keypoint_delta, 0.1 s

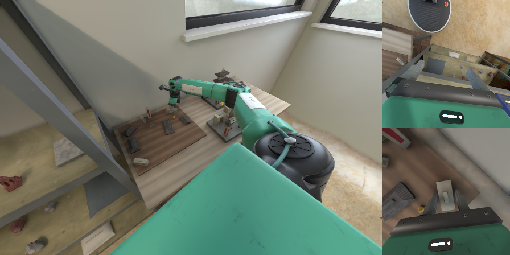R -138 595 707, -24 97 2, 8 0 100, 44. L -382 256 -66, 0 100 0, -75 0 -66, 110. Base. Head -41 48. Camera 1478, 0 75 67, 100 0 0

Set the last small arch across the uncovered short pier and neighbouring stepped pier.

R501500500502500540496500460 L500500500 B500500500
